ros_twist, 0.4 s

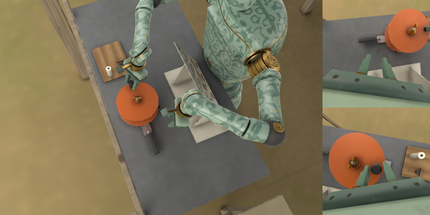R 601 31 160, 32 12 -94, 40 -91 2, 37. L 508 283 222, 32 -12 -94, -34 -94 0, 32. Base. Camera 695 584 1276, -15 -33 -93, -93 37 2

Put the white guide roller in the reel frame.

right_twist: {linear: {x: -0.002, y: -0.001, z: 0.029}, angular: {x: 0.03, y: 0.01, z: 0.02}}
right_gripper: {position: 0.037}
left_twist: {linear: {x: 0.000, y: 0.000, z: 0.000}, angular: {x: 0.00, y: 0.00, z: 0.00}}
left_gripper: {position: 0.032}
cmd_vel: {linear: {x: 0.000, y: 0.000}, angular: {z: 0.000}}
